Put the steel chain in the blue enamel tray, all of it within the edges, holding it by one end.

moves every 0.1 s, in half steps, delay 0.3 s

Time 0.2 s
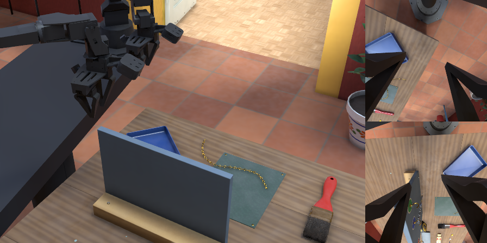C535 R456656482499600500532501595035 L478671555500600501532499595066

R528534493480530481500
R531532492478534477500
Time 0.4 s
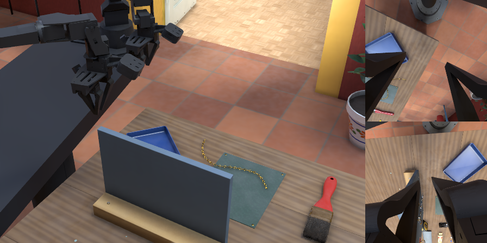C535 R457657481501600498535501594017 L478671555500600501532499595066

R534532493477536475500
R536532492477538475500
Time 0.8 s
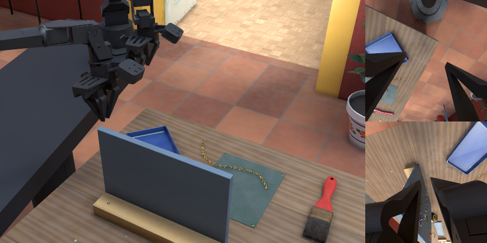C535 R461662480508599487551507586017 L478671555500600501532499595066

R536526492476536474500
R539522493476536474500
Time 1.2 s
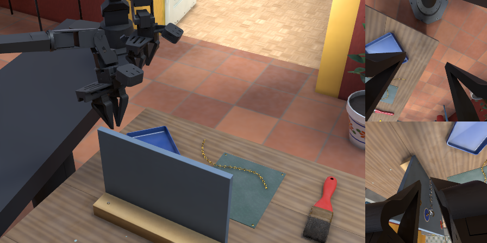C535 R466667479517595472570509571017 L478671555500600501532499595066

R538520491476538474500
R539522488474538475500
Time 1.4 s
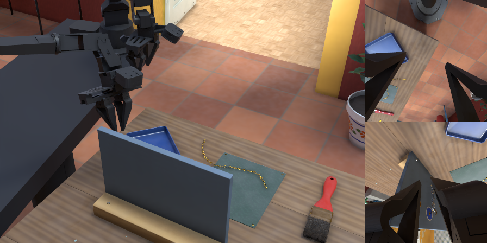C535 R468670478519591464577509563017 L478671555500600501532499595066

R540526485473536475500
R541530478471536476500
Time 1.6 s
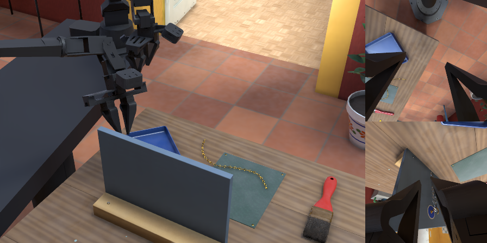C535 R471672477520588457584507553017 L478671555500600501532499595066

R542534471468536480500
R543538464465536483500
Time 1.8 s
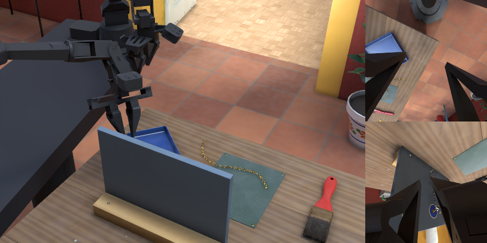C535 R474674476520583448590505543017 L478671555500600501532499595066

R544542457464534484500
R544546448463534487500
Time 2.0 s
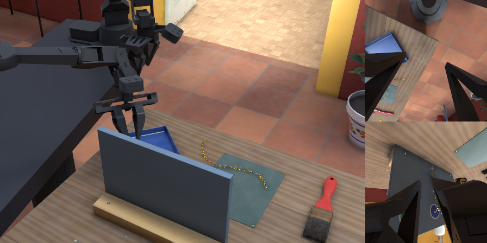C535 R476677474519578440594503534017 L478671555500600501532499595066

R541546447464532489500
R540544450464530490500
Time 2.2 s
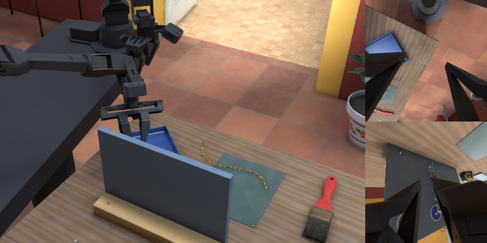C535 R479681471515571431597502524017 L478671555500600501532499595066

R537536456469526491500
R530526466474520492500
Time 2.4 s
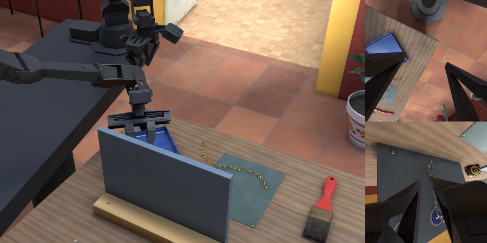C535 R482686467511564424599502515017 L478671555500600501532499595066

R522512476483514493500
hold
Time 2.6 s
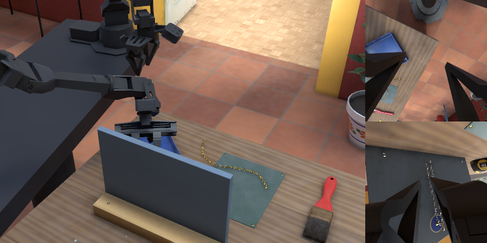C535 R484690464505556417600501507017 L478671555500600501532499595066

R510492493
hold
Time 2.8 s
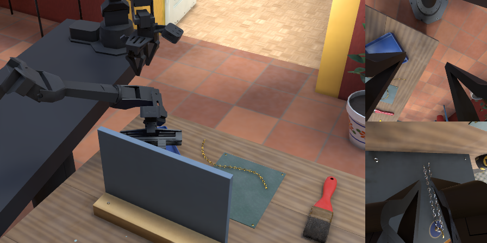C535 R486693461501550413600501502017 L478671555500600501532499595066

hold
R506484488501504493500
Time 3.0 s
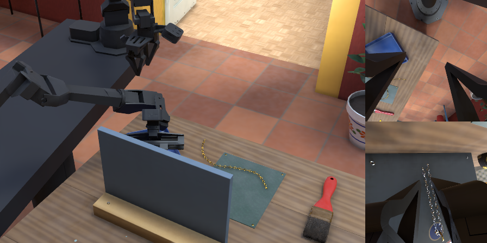C535 R487694460500548412600500500017 L478671555500600501532499595066

R502480477504506489500
R501484464507508488500
R500488458508508489500
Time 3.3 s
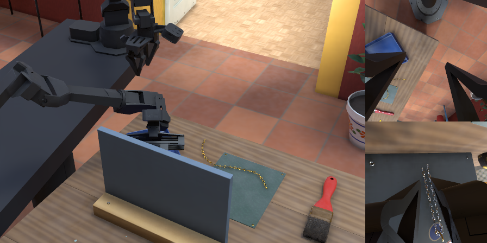C535 R487694460500548412600500500017 L478671555500600501532499595066

R502482459509506487500
R506472466
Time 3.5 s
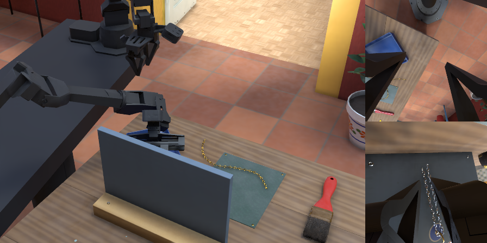C535 R487694459499548412600499499017 L478671555500600501532499595066

R507466477
hold
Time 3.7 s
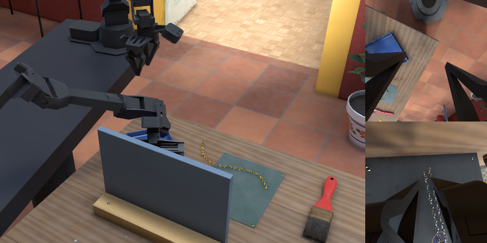C535 R486698456497549413600499497017 L478671555500600501532499595066

R508458494504500489500
hold
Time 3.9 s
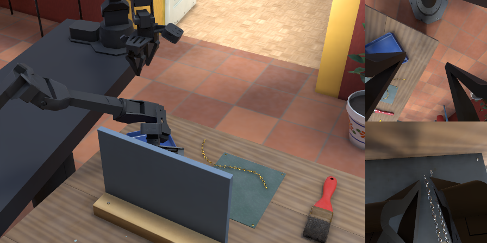C535 R486699453497550413600498495017 L478671555500600501532499595066

hold
hold
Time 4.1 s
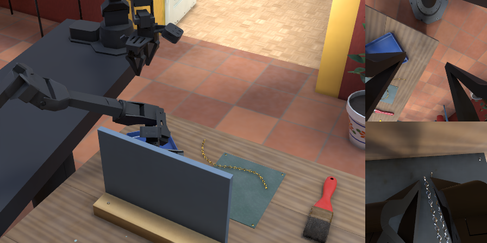C535 R486700451497550413600498495017 L478671555500600501532499595066

R509454500504500489483
hold
hold
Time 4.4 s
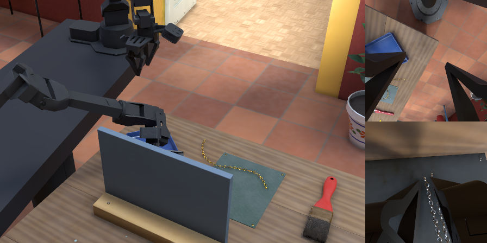C535 R486700451497550413600498495017 L478671555500600501532499595066

hold
hold
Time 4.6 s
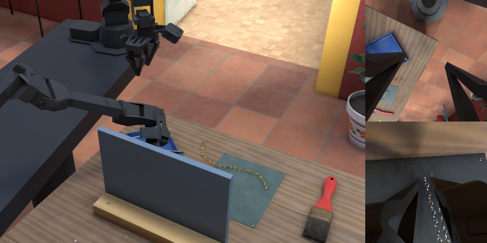C535 R486700451497550413600498495008 L478671555500600501532499595066

hold
hold
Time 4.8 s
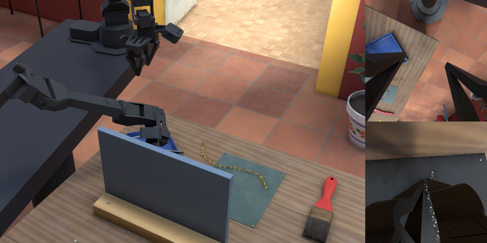C535 R486700451497550413600498495004 L478671555500600501532499595066

hold
hold
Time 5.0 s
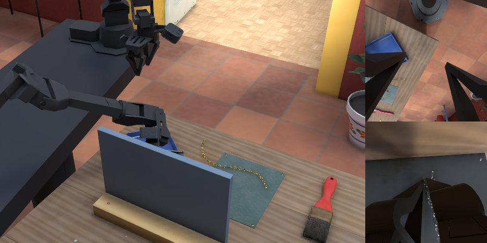C535 R486700451497550413600498495004 L478671555500600501532499595066

R509456500
hold
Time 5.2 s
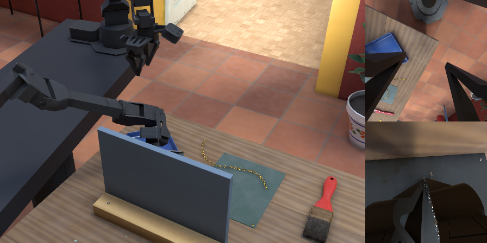C535 R486700451497550413600498495004 L478671555500600501532499595066

hold
hold
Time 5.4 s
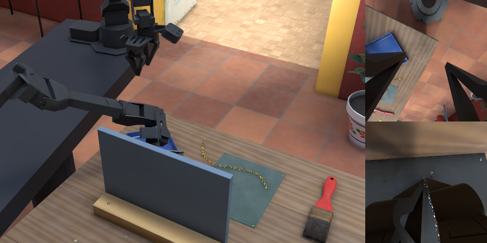C535 R486700451497550413600498495004 L478671555500600501532499595066

hold
hold
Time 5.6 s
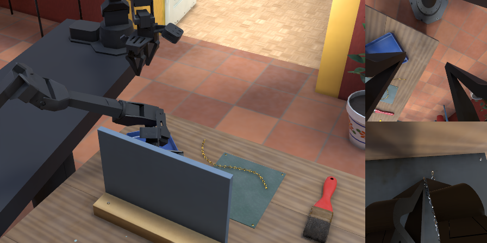C535 R486700451497550413600498495004 L478671555500600501532499595066

hold
hold
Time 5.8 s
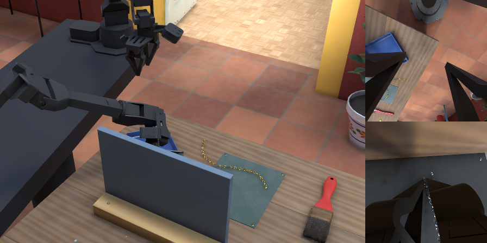C535 R486700451497550413600498495004 L478671555500600501532499595066

R513454514501500493500
R518448529500498496500
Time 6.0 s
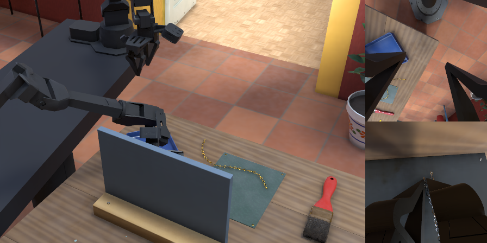C535 R486700451497550413600498495004 L478671555500600501532499595066

R529428546501496497500
R534410557501492497500
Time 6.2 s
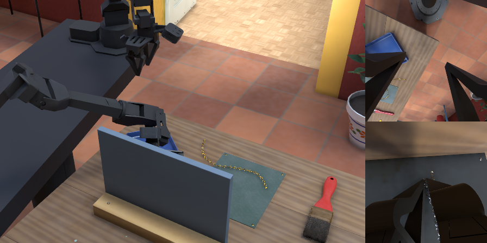C535 R486700451497550413600498495004 L478671555500600501532499595066

R531382552505484497500
R525356539508476494500
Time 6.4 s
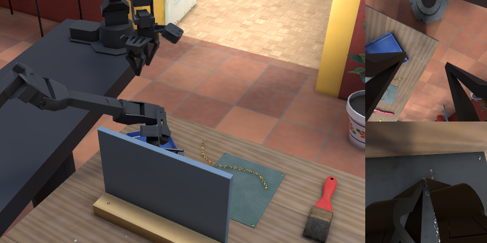C535 R486698452497550413600498495004 L478671555500600501532499595066

R517338525512468492500
R514312515514464487500
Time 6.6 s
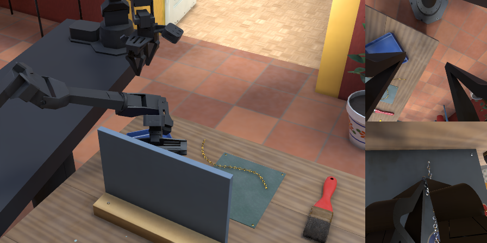C535 R488692456498550414600499497004 L478671555500600501532499595066

R506306504515460486500
R502314495514458489500
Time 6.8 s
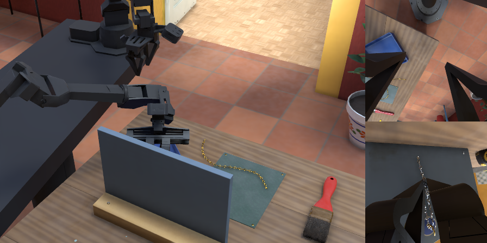C535 R490688459500551414600503502004 L478671555500600501532499595066

R498322487515456490500
R495328480514454491500
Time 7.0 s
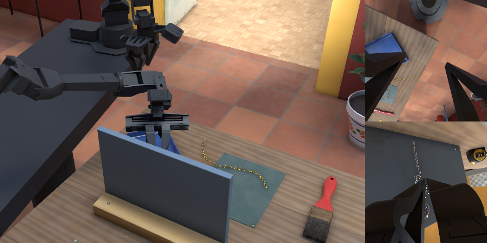C535 R492677461508553416599502511004 L478671555500600501532499595066

R493338472514452493500
R490348465514452493500
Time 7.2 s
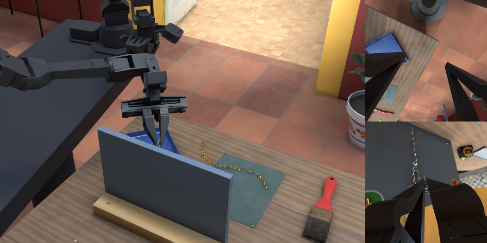C535 R492666461517556419598502522004 L478671555500600501532499595066

R491356462514452493500
R488362461513452494500
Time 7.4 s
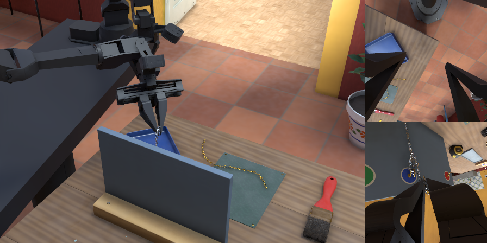C535 R492656460527559424594501534004 L478671555500600501532499595066

R489366463512456492500
R488370466511460490500
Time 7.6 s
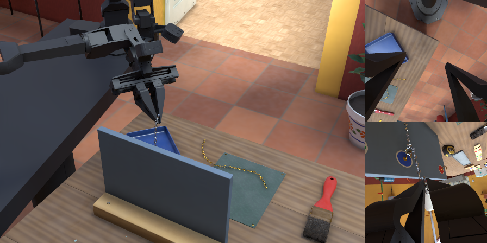C535 R493647459536561430588502547003 L478671555500600501532499595066

R489386472510470489500
R489404477509478487500
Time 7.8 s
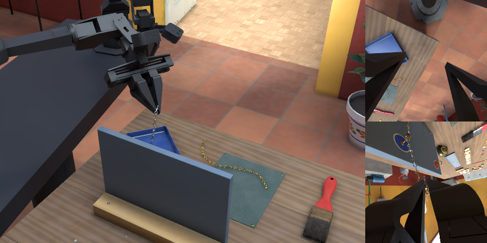C535 R493640456544564437582501558003 L478671555500600501532499595066

R490420483507486488500
hold
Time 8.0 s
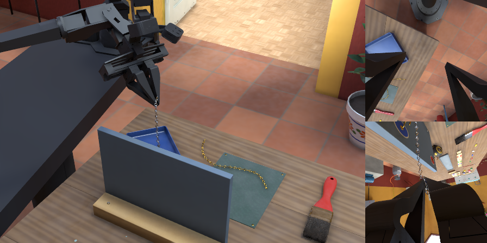C535 R493633454550566444574501567003 L478671555500600501532499595066

hold
hold
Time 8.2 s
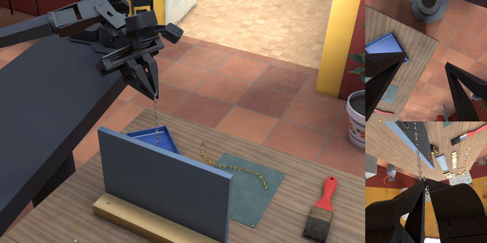C535 R492629453554567448569500572003 L478671555500600501532499595066

hold
hold
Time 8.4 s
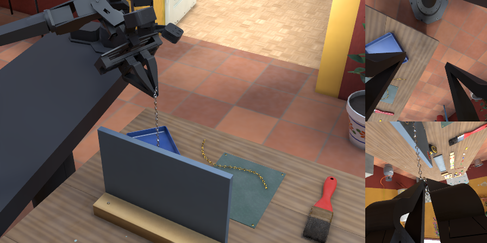C535 R493627452555567451567499574003 L478671555500600501532499595066

hold
hold
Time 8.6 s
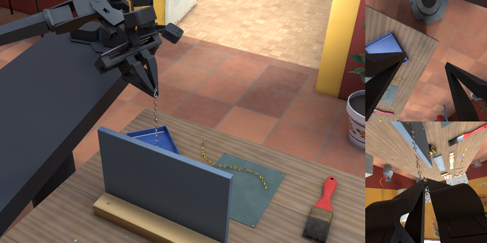C535 R493627452556567451567499574003 L478671555500600501532499595066

hold
hold
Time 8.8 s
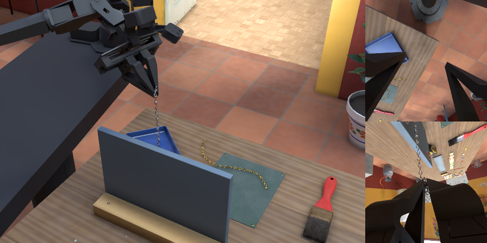C535 R493627452556567451567499574003 L478671555500600501532499595066

hold
hold
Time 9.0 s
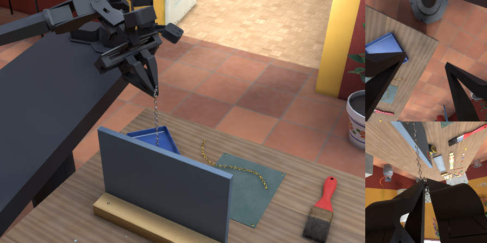C535 R493627452556567451567499574003 L478671555500600501532499595066

hold
hold
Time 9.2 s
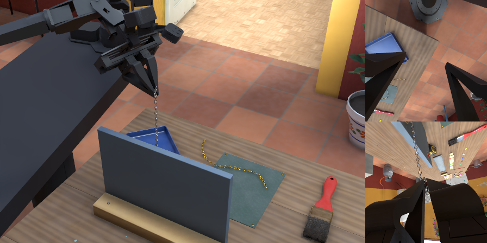C535 R493627452556567451567499574003 L478671555500600501532499595066

hold
hold
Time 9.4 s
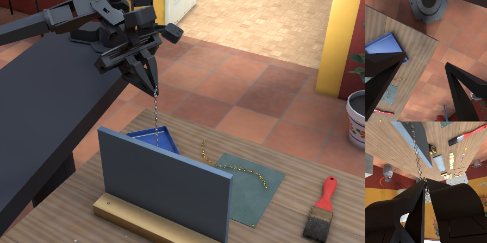C535 R493627452556567451567499574003 L478671555500600501532499595066

hold
hold
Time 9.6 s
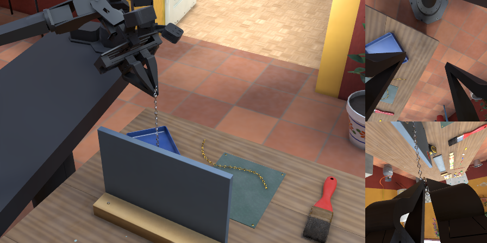C535 R493627452556567451567499574003 L478671555500600501532499595066

hold
hold
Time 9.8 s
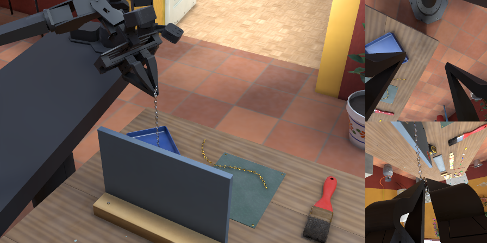C535 R493627452556567451567499574003 L478671555500600501532499595066

hold
hold
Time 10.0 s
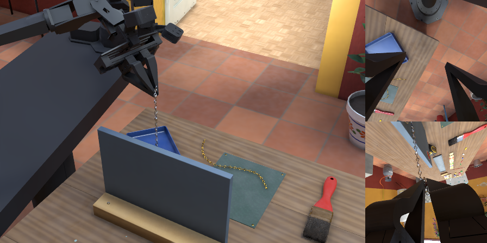C535 R493627452556567451567499574003 L478671555500600501532499595066

hold
hold
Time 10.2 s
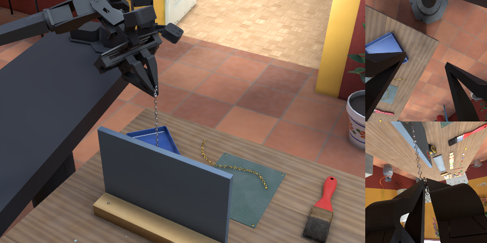C535 R493627452556567451567499574003 L478671555500600501532499595066

hold
hold
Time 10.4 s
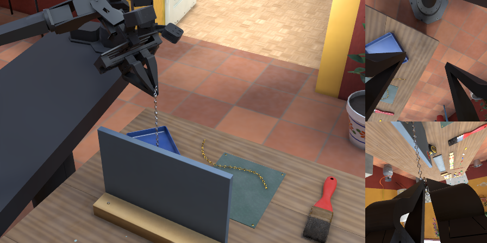C535 R493627452556567451567499574003 L478671555500600501532499595066

hold
hold
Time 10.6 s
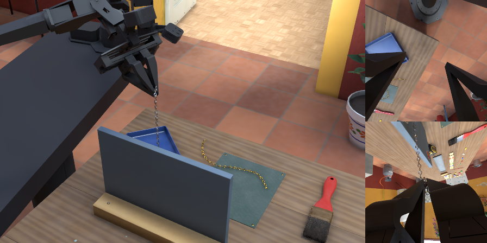C535 R493627452556567451567499574003 L478671555500600501532499595066

R495470498503500492500
R501486506501502497500
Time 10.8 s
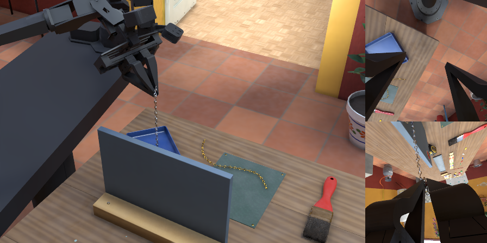C535 R493626452556567451567499574003 L478671555500600501532499595066

R504488513
R509488523500500496500
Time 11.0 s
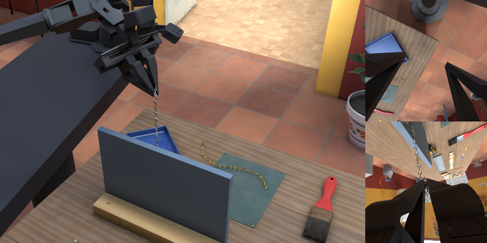C535 R493626452556567451567499574003 L478671555500600501532499595066

R507480532500492491500
R500466542498482487500
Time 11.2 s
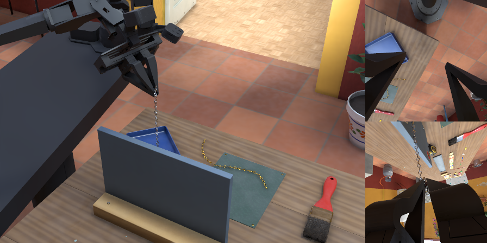C535 R493626452556567451567499574003 L478671555500600501532499595066

R499464558498470483500
R494464571495462480500
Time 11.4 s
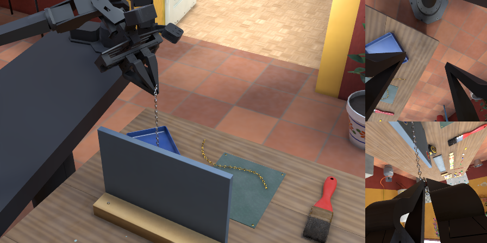C535 R493627453555567451567499574003 L478671555500600501532499595066

R488458586496454478500
R482454597497450475500
